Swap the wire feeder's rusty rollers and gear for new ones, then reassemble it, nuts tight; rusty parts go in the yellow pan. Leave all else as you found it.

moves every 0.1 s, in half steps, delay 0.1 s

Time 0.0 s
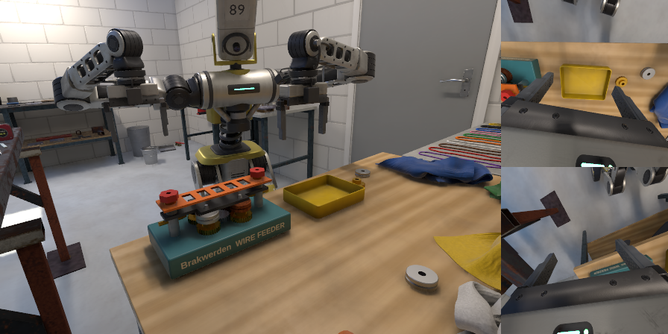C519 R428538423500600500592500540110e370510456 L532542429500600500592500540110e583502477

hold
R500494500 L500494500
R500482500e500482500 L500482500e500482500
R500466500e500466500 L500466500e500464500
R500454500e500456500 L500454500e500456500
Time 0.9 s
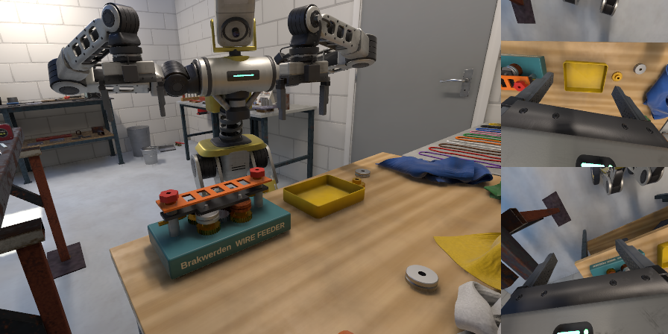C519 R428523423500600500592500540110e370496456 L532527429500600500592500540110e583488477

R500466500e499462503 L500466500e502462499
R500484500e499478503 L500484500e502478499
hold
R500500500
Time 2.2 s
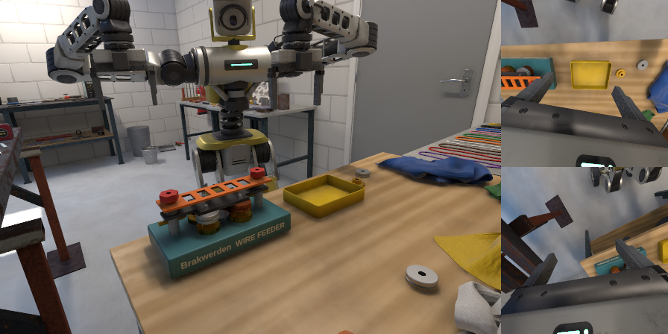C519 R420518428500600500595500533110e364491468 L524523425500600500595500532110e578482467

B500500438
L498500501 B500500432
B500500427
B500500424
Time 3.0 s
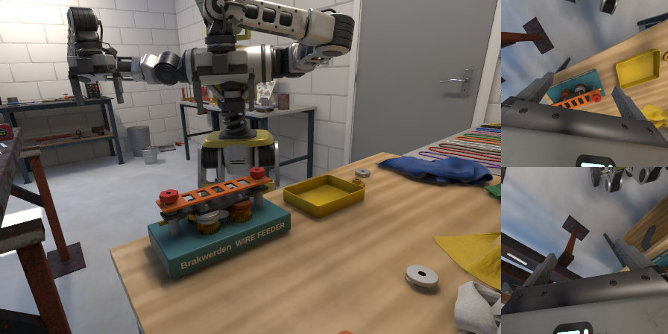C519 R387518461500600500600500493110e351491517 L481523417500600500600500493110e549482436

B500500434
B500500440
R502500499 B500500449
B500500458
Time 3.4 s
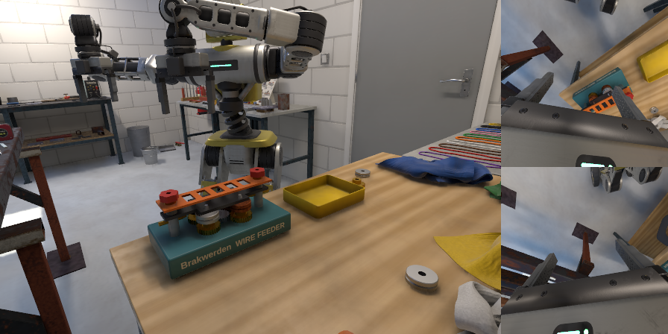C519 R376518481500600500596500473110e352491544 L459523419500600500596500473110e529482424

L502500499 B500500468
B500500479
R501500497 L502500499
B503500505
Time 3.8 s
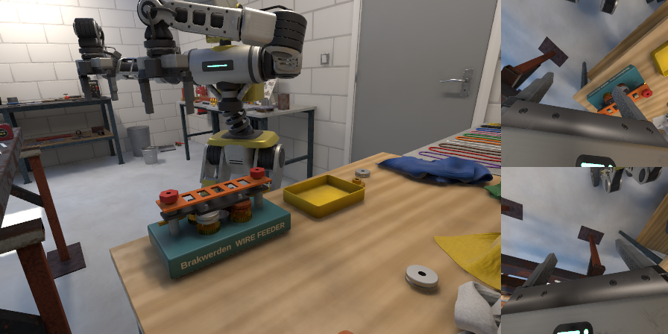C519 R372518492500600500593500463110e355491557 L448523422500600500593500463110e519482419

L502500499 B508500520
B514500535
R500500496 L503502496 B519501549
B524502559
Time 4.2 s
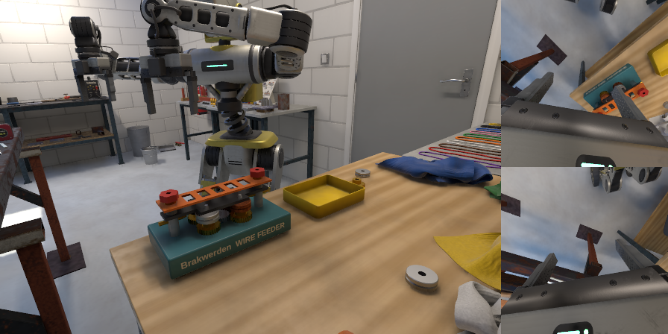C519 R373518480500600500595500470110e351491539 L454523416500600500595500470110e527482418

B527502566
R501500497 B528501569
B527501568
B525502562
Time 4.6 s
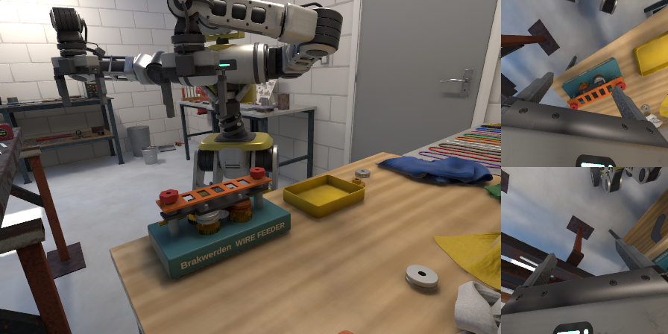C519 R380518452500600500599500487110e347490510 L471523403500600500599500487110e540482418

B521502553
B516501541
B510500526
R497500504 B504500511
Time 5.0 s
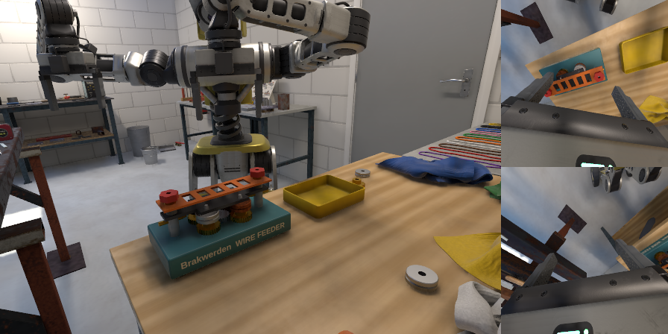C519 R391518427500600500600500503110e349490479 L489523394500600500600500503110e555483420

R497500504 L496498502
hold
hold
R500500500
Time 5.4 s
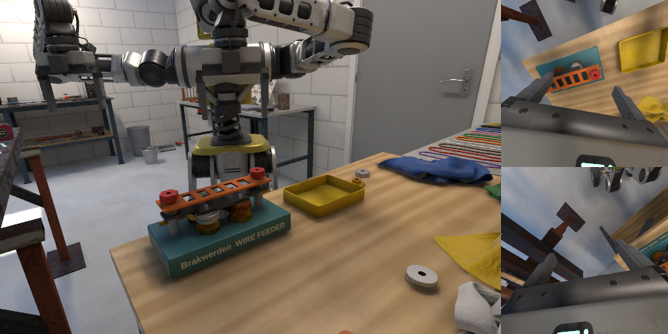C519 R392518425500600500600500505110e349491476 L490523393500600500600500505110e556482420

hold
hold
R506502495500514500460 L502502499500514500460
R515506486500532500460 L504506498500532500460
R527512475500558500460 L505512497500558500460
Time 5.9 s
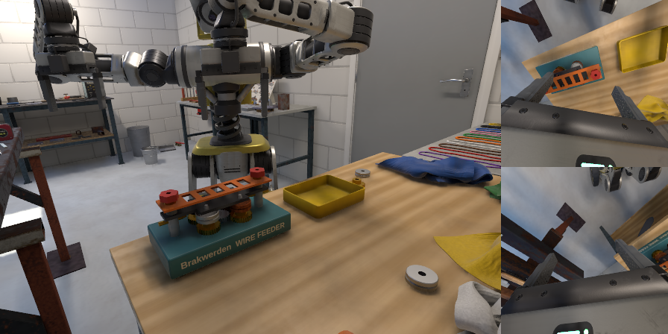C519 R393519424500600500600500498089e349489475 L491523393500600500600500498083e556483420

R537514467500580500472 L507518496500582500476
R543516462500594500500 L509520495500594500500
R546518458500600500500e519450459 L510520497500600500500e508512498
R546518458499600498500e525450456 L509520495500602500500e508510503
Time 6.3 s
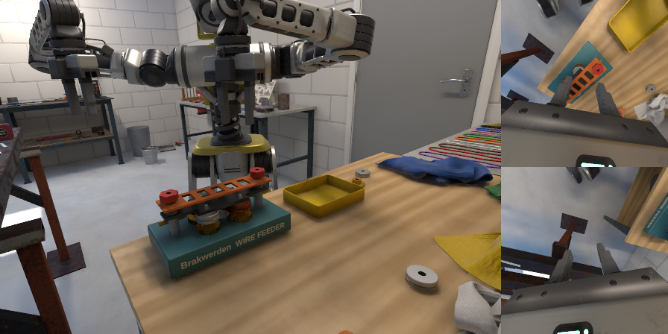C519 R400521417499600500586501449046e352482468 L492526393500600500585500448046e557486420

R544516459499602498500e525464453 L507520496500602500500e507514501
R545518461500602500500e527472448 L508520498500602500500e507516501
R547518460500602500500e532470448 L507520496500602500500e507514501
R546518458499602498500e536468452 L509520495500602500500e507514501
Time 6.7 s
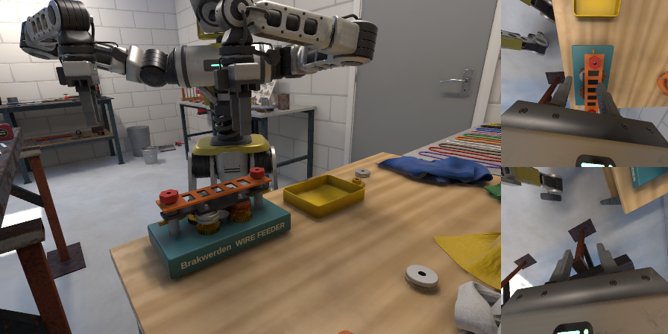C519 R410525408500600501527501404046e357473457 L494531392500600500525500403046e559489420

R546518458499602498500e539470453 L510520497500602500500e508512503
R546518458498600501500e540482450 L510520497500602500500
R545518461498600501500e540492450 L509520495500602500500
R544518459500602500500 L509520495500602500500
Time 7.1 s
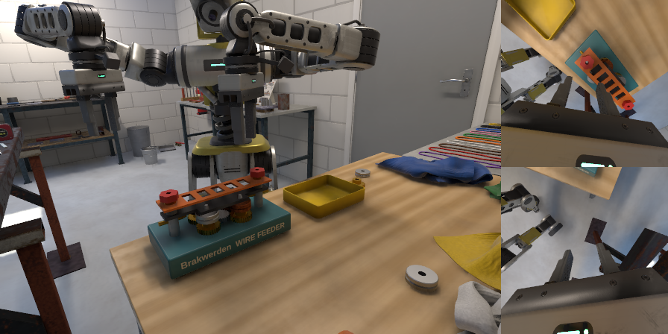C519 R420529399500600500453500412046e366467446 L496535391500600500451500413046e560492421

R546516458499602498500 L507518496500602500500
R547518460500602500500 L507520496500604500500
R547518460500600500500e553482459 L509520495500602500500e509506504
R546518458498600501500e557482462 L510520497500602500500e511504503
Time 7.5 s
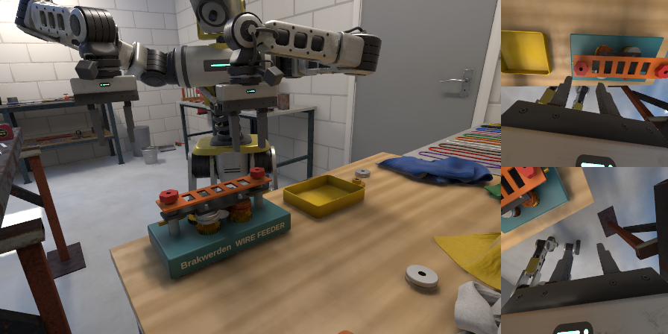C519 R430533390500600501405500469046e376465436 L497539390500600500404500472046e561495421

R544518459498602501500e552498462 L510520497500602500500e509508504
R544518459500602500500e548512462 L507520496500602500500e508510503
R546518458499602498500e552506466 L507520496500600500500e506510504
R546518458499600498500 L507528496501586502500e509512504
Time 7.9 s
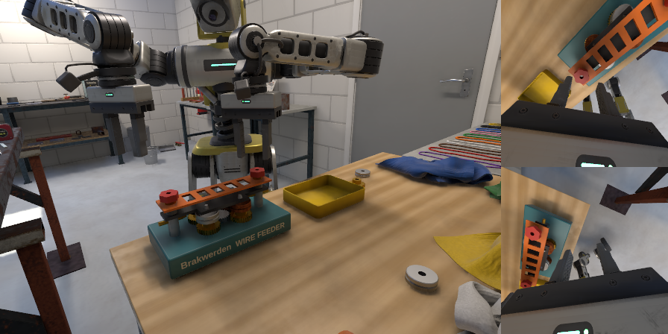C519 R441538380500600501414500551046e391464425 L500544389500600500416500554046e563497422

R544518459500600500500 L507536496501568502500
R544518459500602500500e556516469 L504538498500538500500
R546518458500602500500e554522470 L500536500
R546518458500600500500 L498522501500502500500
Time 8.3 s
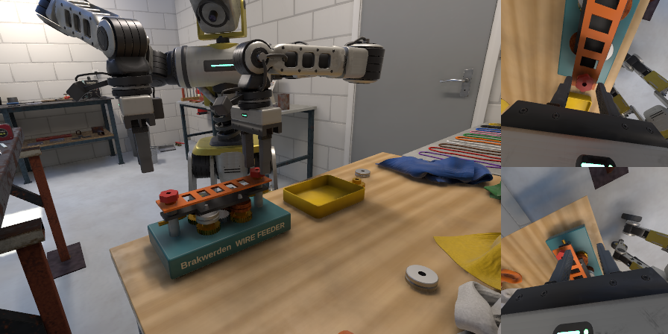C519 R451542371500600501474500596046e404467419 L501552389500600500444500583046e564500423

R545520461498596501500
R535530468498580501500
R525540478500556500500
R511540487499530498500
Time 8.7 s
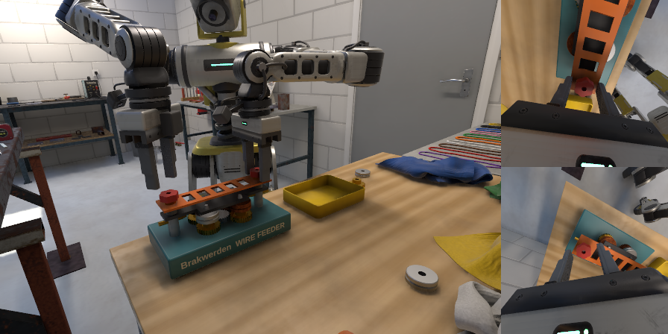C519 R459547364500600500532500595046e414470415 L501554389500600500445500583046e564501423

R503534496
R500520500
hold
hold
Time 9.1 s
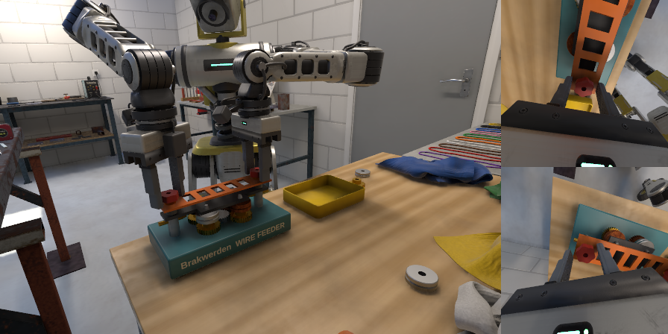C519 R461554363500600500545500589046e416474414 L501554389500600500445500583046e564501423

R500500500
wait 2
R500500500500500500460 L500500500500500500460
R500500500500500500460 L500500500500500500460
R498500496498500501468 L500500500500500500468
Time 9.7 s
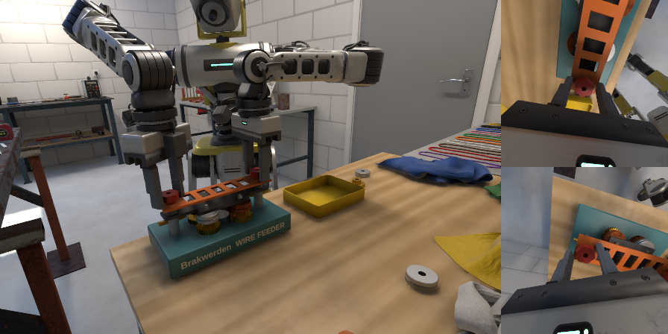C519 R461554363501600500544499590032e416474414 L501554389500600500445500583032e564501423

hold
R498500496500488500500 L500500500500488500500
R498500496498466501500 L500500500500464500500
R499500498498436501500 L500500500500434500500
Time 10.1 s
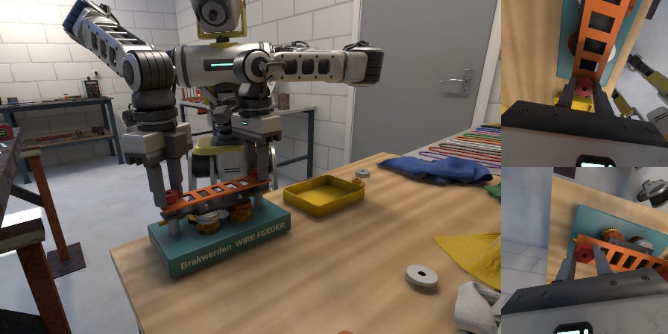C519 R461554363500600500539499592032e416475414 L501554389500600500439500579032e564501423

R499500498498408501500 L500500500500406500500
R499500498498394501500 L500500500500392500500
R499500498498390501500 L500500500500386500500
R499500498498390501500 L500500500500386500500e500502500
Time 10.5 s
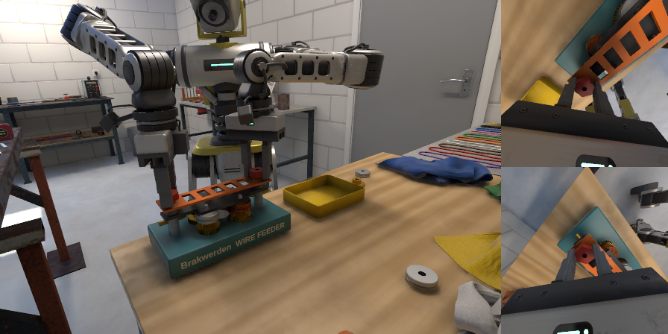C519 R461554363500600501481499598032e414477413 L501554389500600500405500531032e564502423

R499500498498388501500 L500500500500386500500
R499500498498388501500 L500500500500384500500
R499500498497390499500 L500500500500384500500
R499500498497390499500 L500500500500386500500
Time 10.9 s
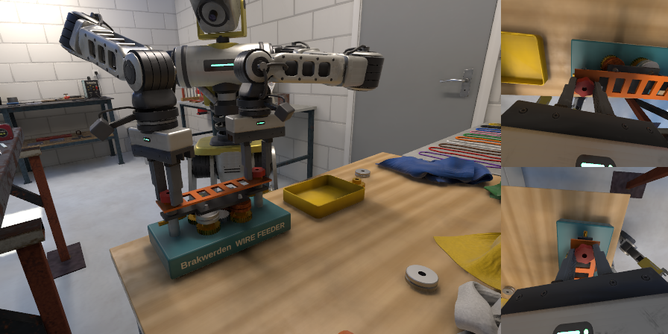C519 R461554363500600501410500543032e412481413 L501554389500600500421500439032e564504423

R499500498499388498500e496504500 L500500500500386500500e497500499
R499500498499388498500 L500500500500386500500
R500500500499388498500 L500500500500384500500
R500500500499390498500 L500500500500384500500
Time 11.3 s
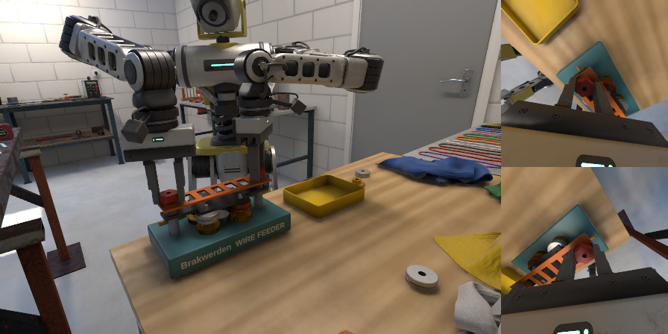C519 R461554363500600500408500462032e412482413 L501554389500600500494500400032e564505423

R500500500499390498500 L499500498500386500500
R500500500499388498500 L499500498502386499500e497502499
R500500500500388500500 L499500498502384499500
R500500500500388500500 L499500498500384500500
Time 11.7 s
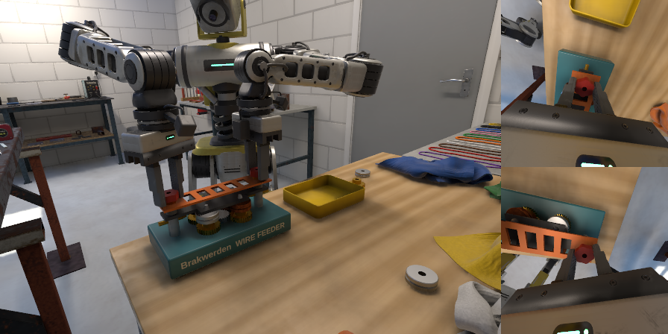C519 R461554363500600500456500410032e411484412 L501554389500600500564500423032e564506423

R500500500500388500500 L499500498500386500500
R500500500500388500500 L499500498500386500500
R500500500500390500500e500502500 L499500498500386500500e498506501
R500500500500390500500 L499500498500384500500
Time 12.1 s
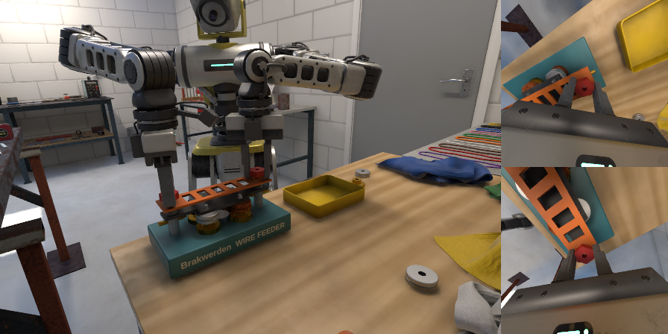C519 R461554363500600500538500407032e410486412 L501554389500600500600500498032e563509423

R500500500500388500500 L501500497500384500500
R500500500500388500500 L501500497500386500500
R500500500500388500500 L501500497500386500500e498508501
R500500500500402500500 L501500497500398500500
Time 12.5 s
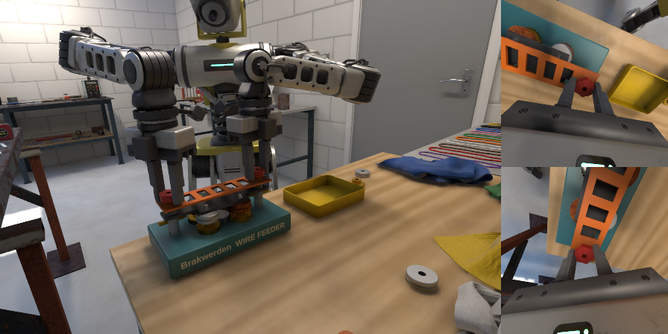C519 R461554363500600500594500466032e409488412 L501554389500600500566500575032e563511424

R500500500500424500500 L501500497500420500500
R500500500500452500500 L501500497500448500500
R500500500500478500500
hold
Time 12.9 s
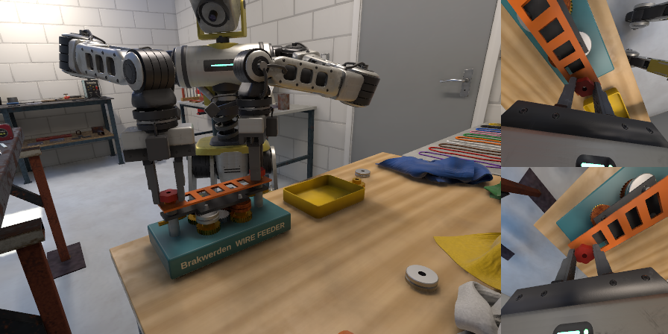C519 R461554363500600500597500524032e409489412 L501553389500600500511500599032e562512424

L501500497500500500500
hold
R500500500500500500512 L501500497500500500512
hold
hold
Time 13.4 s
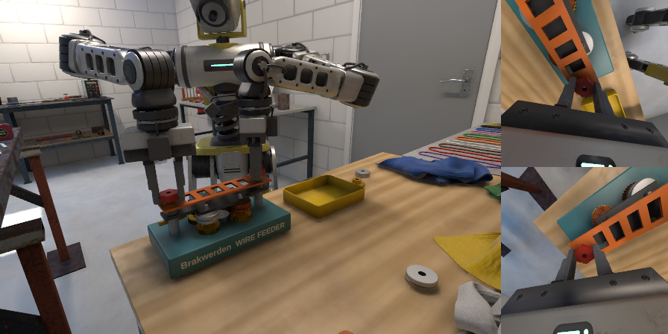C519 R461554363500600500597500525044e409489412 L501553388500600500510500600043e562512424

hold
R500500500500514500500 L500500500500514500500
R500500500500536500500 L500500500500536500500
R500500500500566500500 L501500502500566500500
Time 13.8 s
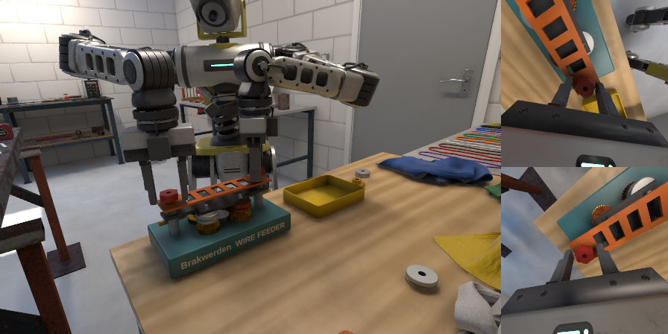C519 R461554363500600500598500518044e409489412 L501553388500600500518500598044e562512424

R501500502500594500500e504488500 L501500502500594500500e504486500
R501498502500610500500 L500500500500610500500
R500498500500616500500 L500500500500616500500
R500502500500616500500 L500500500500616500500
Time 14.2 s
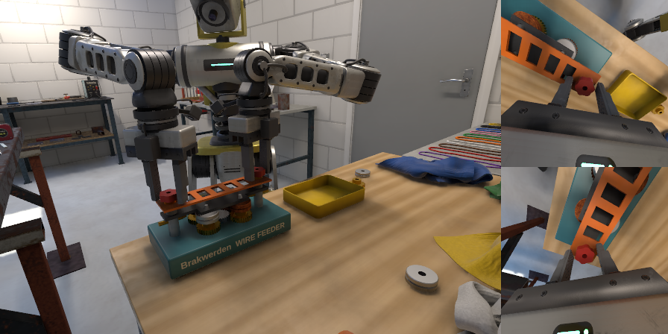C519 R461553363500600500586500449044e409487412 L501554389500600500578500563044e563510424

R500502500500616500500 L500500500500616500500
R500500500500616500500 L500500500500616500500e504486498
R500498500500616500500e504490500 L500500500500616500500
R500498500500616500500 L500498500500616500500
